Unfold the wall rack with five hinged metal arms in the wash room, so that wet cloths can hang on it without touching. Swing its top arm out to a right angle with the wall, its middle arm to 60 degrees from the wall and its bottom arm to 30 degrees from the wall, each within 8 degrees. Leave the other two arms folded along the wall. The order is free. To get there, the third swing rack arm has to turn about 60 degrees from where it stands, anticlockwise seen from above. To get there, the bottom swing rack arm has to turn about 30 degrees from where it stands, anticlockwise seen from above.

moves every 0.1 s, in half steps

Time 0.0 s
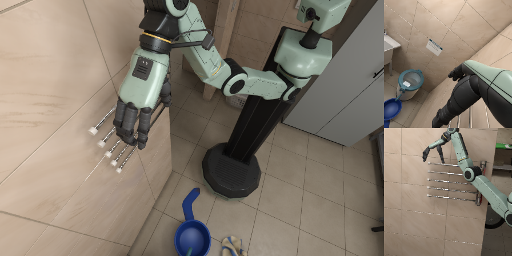C555 R482592323500600500459500409115t519487648i527625649m505626650r484626645e537601378

hold
R494498495500508504500t500503501i500496501m500496500r500496500
R483496490497522508500t500507501i500493501m500493500r500493500
R477496486495532510500t500510501i500491500m500490500r500490500
R475498487495534512500t500511500i500491500m500489500r500490500
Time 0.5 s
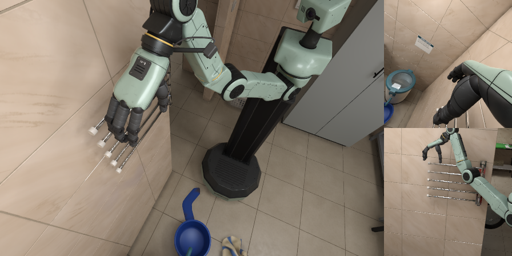C555 R478591321494600498444495417101t520496649i527616650m505617650r484617645e537604375

R475502491497534514500t500510500i500490500m500489500r500489500
R476504495497534514500t500510500i500490500m500489500r500489500
R476506499497534512500t500511500i500489500m500490500r500489500
R476508501497534512500t500511500i500489500m500489500r500490500
R476512503497534514500t500501500i500499500m500499500r500495500
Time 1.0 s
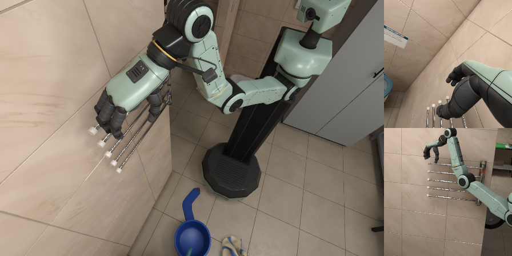C555 R470592320482598498422484440068t520512649i527599650m505600650r484600645e537613368

R476514503497534514500t500508500i500496500m500497500r500495500
R475514505497534512500t500499500i500498500m500498500r500499500
R477514508499534512500t500503500i500495500m500495500r500497500
R477516508499534512500t500504500m500498500
R475516509497534514500t501517498i500492499m500496499
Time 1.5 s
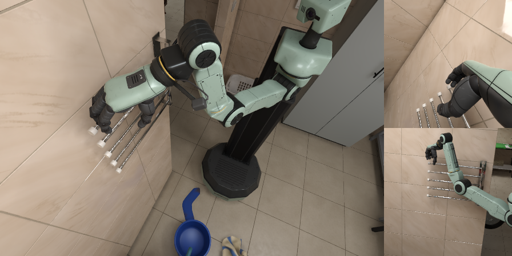C555 R463596323471596502409473469061t520517649i527596650m505597650r484597645e539623361

R475518509497534514500t500501500i500499500m500499500
R475518509497534512500t500497500
R475516511497534512500
R477518512499534512500
R477520510499534512500i500501500
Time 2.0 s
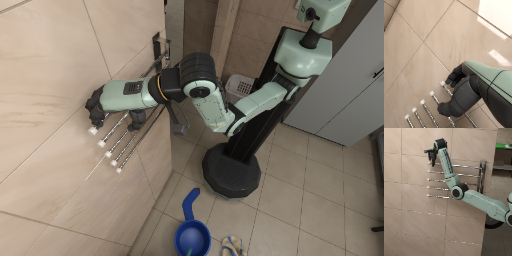C555 R456601326462592509408462500059t520517649i527595650m505596650r484596645e541630356

R477518510497534514500
R479520510497534514500
R479520508497534512500
R479520508497534512500
R481520508497534512500
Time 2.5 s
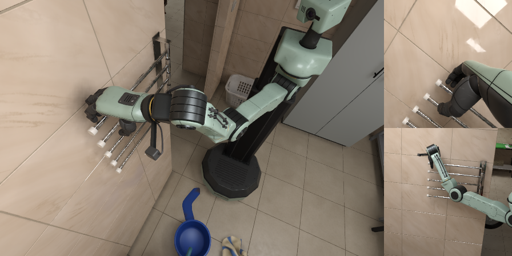C555 R450606329456588519418452531059t520517649i527596650m505596650r484596645e544633353

R479528508497524510500
R477540512499512506500
R479544512
R485538506
R496522504
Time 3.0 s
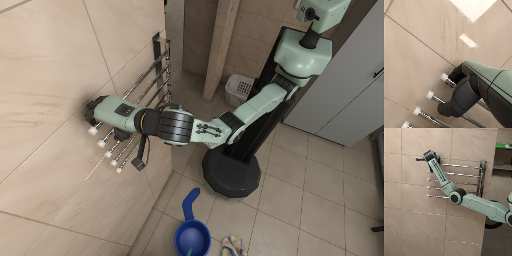C555 R444616331455587522422450538059t520517649i527596650m505596650r484596645e543639353

R502510500
hold
R500500500
hold
R511500493
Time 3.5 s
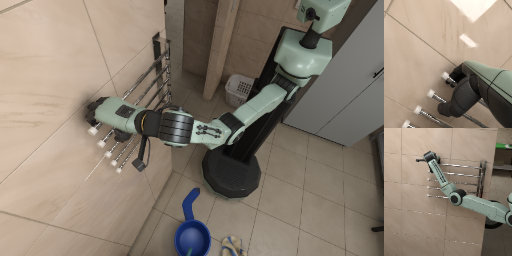C555 R445616331455586522422450538059t520517649i527596650m505596650r484596645e543640353

R530498483502500502500
R555498472
R574500464504502504500
R588502463503502506500
R600504466503502506500
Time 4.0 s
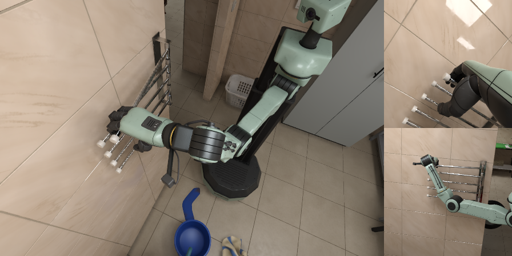C555 R463616323451584524425446538060t520517649i527596650m505596650r484596645e551649346

R607502473505504507500
R609502479505504507500
R610504486504504504500
R609504493504504504500
R610502502506504505500
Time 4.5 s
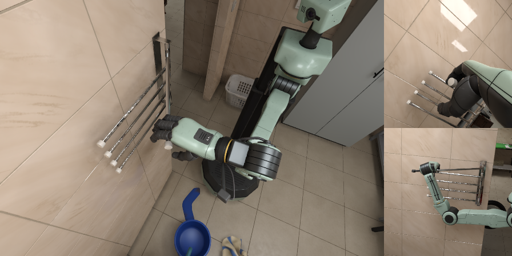C555 R492617319446580527430440537060t520517649i527596650m505596650r484596645e567662335

R610502508506504505500
R609504516506504505500
R608504524506504505500
R605502531505504507500
R602502539505504507500
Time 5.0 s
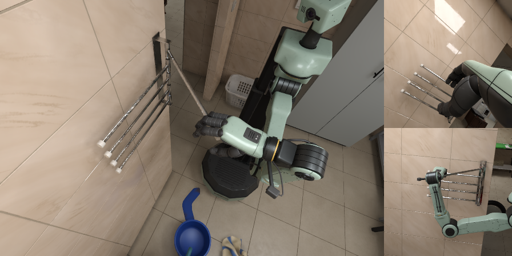C555 R521617326441575531435434536060t520517649i527596650m505596650r484596645e585674330

R600502545506504505500
R599502551506504505500
R594502558504504504500
R590504564504504504500
R585502569506504505500
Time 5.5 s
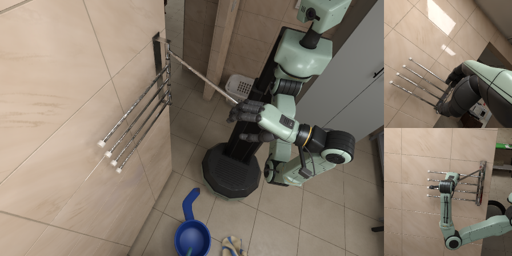C555 R547618341438570534439429535060t520517649i527596650m505596650r484596645e604683328

R579502575505504507500
R572502576505504507500
R564502575506506505500
R553502570506506503500
R542502561504504502500
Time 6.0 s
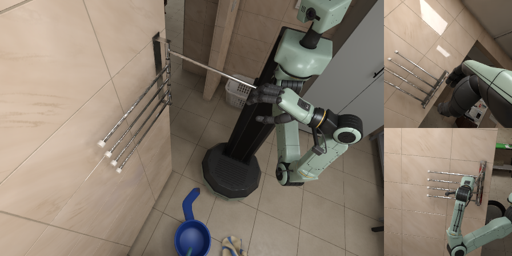C555 R564618361435566538443425534060t520517649i527596650m505596650r484596645e620689330

R531502550504504502500
R522500539
R512500523502502502500
hold
hold
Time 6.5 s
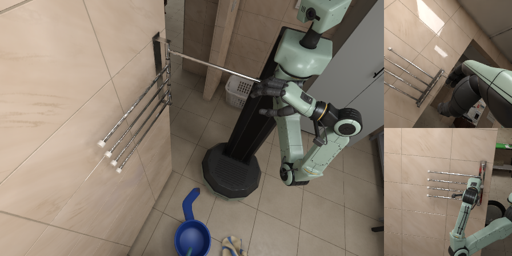C555 R568619368434564539445423533060t520517649i527596650m505596650r484596645e626690331

R498500496
R488502481t500504500i500496500m500496500r500496500
R474504461t500507500i500493500m500493500r500493500
R454508443502500502500t500510500i500490500m500490500r500490500
R436514435502498504500t500503500i500498500m500499500r500494500
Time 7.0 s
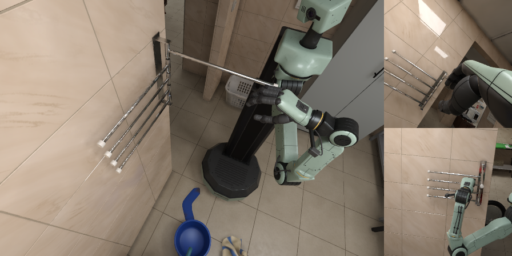C555 R561620358434563540446422533044t520525649i527587650m505588650r484588646e620692331

R422520435503496508500t501512498i500493499m500497499r500495500
R416524439505496511500t499500500i500497500m500498500r500499500
R413528447506494515500t499502500m500495500r500499500
R411530450506494519500t500506499i500495499m500497500
R408532454508492521500t500499500i500499500m500499500r500499500
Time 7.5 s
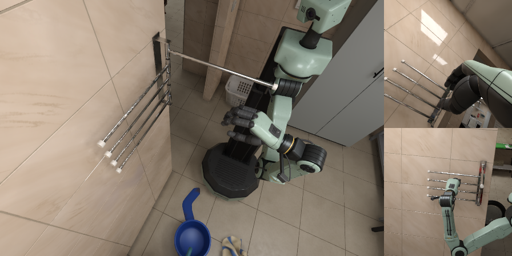C555 R537627343425552542456414526032t520532648i527582649m505584650r484585645e603703340

R406532458510492521500t500499500i500501500
R405532464510492523500
R405534468511492525500
R403534470511490527500
R400534471511490527500
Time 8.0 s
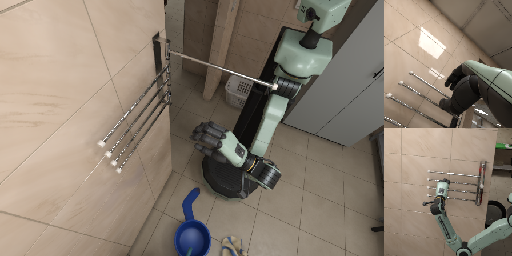C555 R510635333414529541475404514036t519529648i527584650m505585650r484585645e591716354

R400534475513490528500
R400532479513490530500
R397530483513490530500
R395528487513490528500
R394526493511492525500
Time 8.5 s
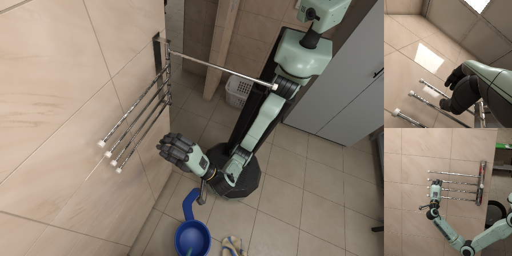C555 R482642329407501537499400501037t519529648i527584650m505585650r484585645e580721367

R394522497511492525500
R393516503510492519500
R394512509507494513500
R400502514503496508500
R410498517
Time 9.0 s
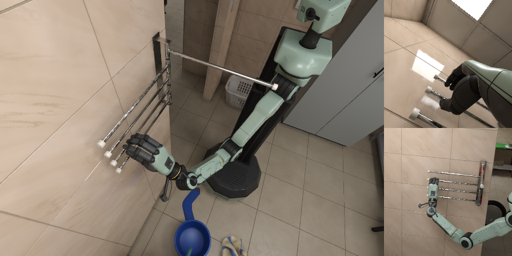C555 R453645331407486533514401495037t519529648i527584650m505585650r484585645e565715371

R423494520
R438492520
R454490515
R469492511
R483496504
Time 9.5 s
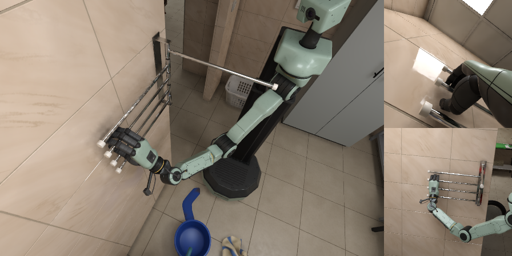C555 R439643335407486533513401496037t519529648i527584650m505585650r484585645e555707372

hold
hold
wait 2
Ri500499500m500499500r500498500
Rt500503500i500495500m500495500r500495500
Rr500495500
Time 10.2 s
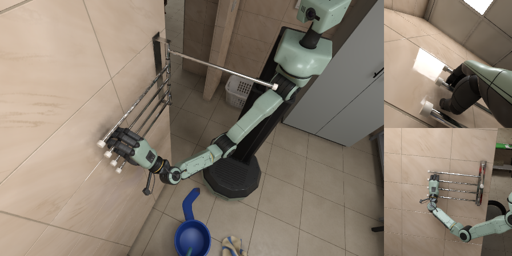C555 R439643335406486533513401496032t519530648i527581650m505582650r484581645e555706372

Ri500495500m500495500r500495500
Rt500503500i500495500m500495500r500495500
Ri500495500m500495500r500495500
Rt500503500i500495500m500495500r500495500
Rt500503500i500495500m500495500r500495500
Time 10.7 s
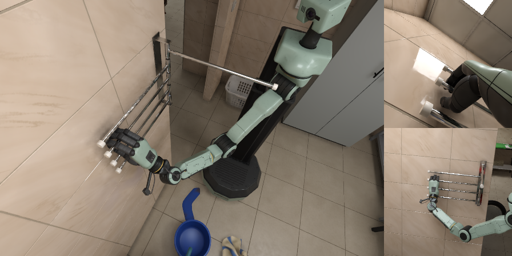C555 R439643335406486533513401496021t520534648i527574650m505574650r484574646e555706372

Rt500503500i500495500m500495500r500495500
Rt500503500i500495500m500495500r500495500
Rt500504500i500496500m500496500
Rm500497500
Rt500504500
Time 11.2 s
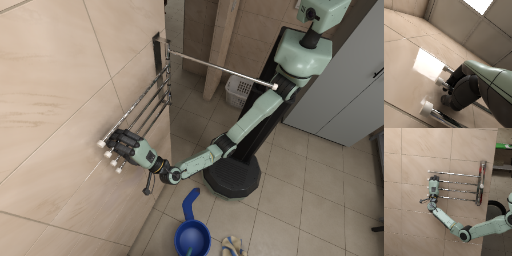C555 R439643335406486533513401496010t520539648i527568650m505568650r484568646e555706372

Rt500504500
Rt500504500
Rt500504500
Rt500501500i500498500m500499500
Rt500505498i500496498m500498499
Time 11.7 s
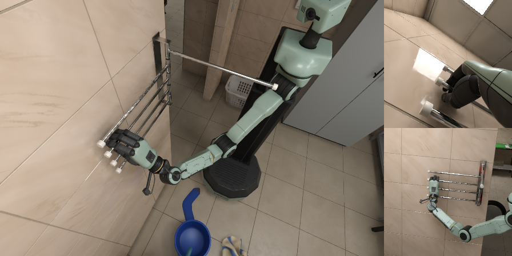C555 R439643335406486533513401496004t520544648i527567650m505567650r484568646e555706372

R502500498t499501500i500500499m500501500
R517500492500498498500t500502500i500499500m500500499
R534500485499496494500t500505499i500498500m500499500
R553502477495494489500t501511497i500494498m500497499
R569502471496492483500t501508497m500497499r500494500
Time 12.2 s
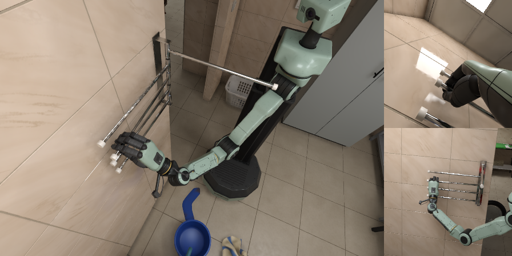C555 R448644331405493529507400498000t520551647i527565649m505565649r484568646e560710371

R586504469496492483500t499495502i500503501m500502501r499500500
R595504472497492490500r500501500
R599502476498490496500
R598500482500490500500i500501500r501501500
R600500488500492500500
